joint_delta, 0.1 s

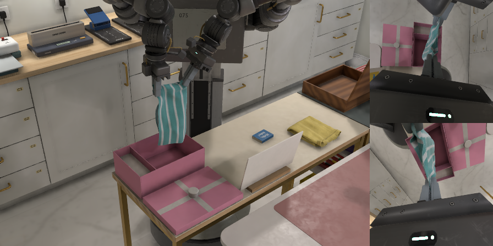R joints 127 11 -118 94 -71 37 46, 521 -122 341, -5 -4 -100, 84 54 -7, 3. L joints 128 15 -111 121 -37 0 -35, 463 -32 353, 26 -50 -82, -84 -54 6, 2. Torso joints 770. Base. Camera 1828 82 1053, -84 -7 -54, -8 100 -1

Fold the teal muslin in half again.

R542525493569517532568502 L520493525504502557513503 B500500500
